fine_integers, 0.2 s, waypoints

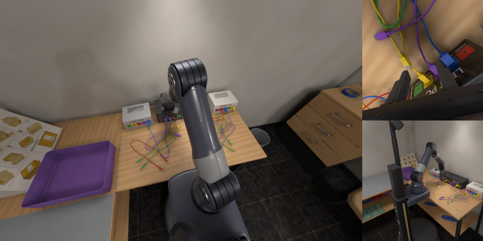R 550 99 88, 10 -6 -99, 48 88 0, 50. Base. Head -12 53. Camera 14 139 770, 59 -12 -80, -20 -98 0
55036,9874,8809,7486,29342,-465,4973,0,0,0,-2027,9191

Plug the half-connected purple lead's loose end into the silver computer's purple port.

50784,8432,8992,16826,25725,-647,4973,4,-7,-6,-2028,9191
